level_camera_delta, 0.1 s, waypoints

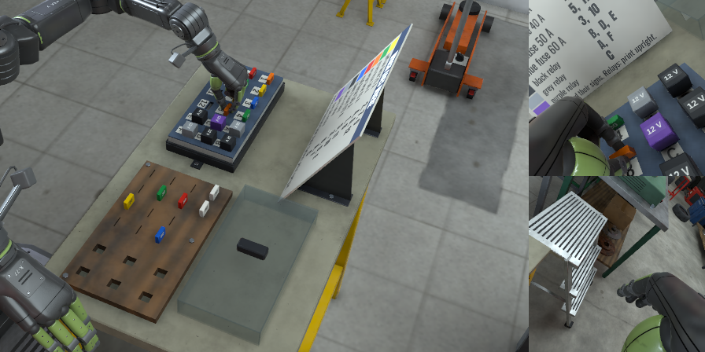R -225 856 494, 0 100 0, 89 0 -45, 96, tips 15 -12 123, 21 106 124, 4 106 125, -13 107 122, -28 104 102. L -8 1093 1221, 0 100 0, -94 0 35, 0, tips 15 -39 123, 16 -57 125, 7 -45 63, -10 -43 56, -22 -42 51. Camera 1138, 5 73 68, 100 -7 0

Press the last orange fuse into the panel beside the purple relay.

R500500500 L499488500500500501506t500509500i499492500m500501501r500501501l500501501
